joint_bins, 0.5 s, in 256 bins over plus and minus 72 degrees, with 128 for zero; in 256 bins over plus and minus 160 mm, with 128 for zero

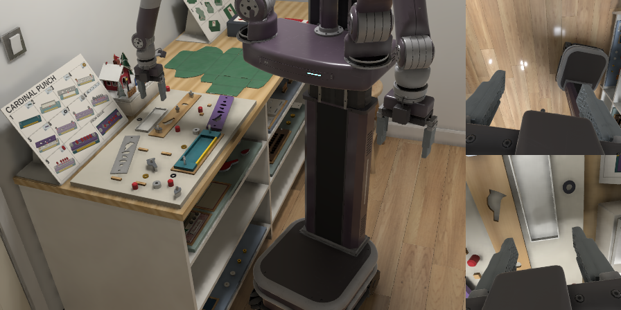R joints 75 54 28 76 -1 22 -92, 170 -599 101, 0 0 -100, 30 -95 0, 72. L joints 38 27 2 110 0 41 -38, 364 423 340, 0 0 -100, 0 -100 0, 94. Torso joints 859. Base. Camera 1393 782 1048, -63 -53 -56, -60 80 -7

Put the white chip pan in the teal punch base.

129 146 128 116 128 123 129 178 128 128 128 128 128 128 128 255 128 128 128 128
